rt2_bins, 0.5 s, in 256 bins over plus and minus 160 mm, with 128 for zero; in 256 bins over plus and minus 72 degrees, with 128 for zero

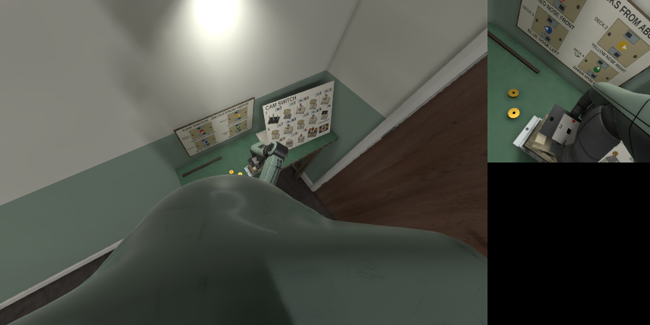R 516 -189 103, -7 -2 -100, 95 31 -7, 27, tips 18 24 149, 20 87 150, 8 54 76, -13 52 67. Camera 92 -14 965, 44 -10 -89, -22 -98 0

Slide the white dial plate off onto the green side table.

0 129 130 128 127 133 151 230 128 128 128 128 129 128 128 128 128 128 128 128
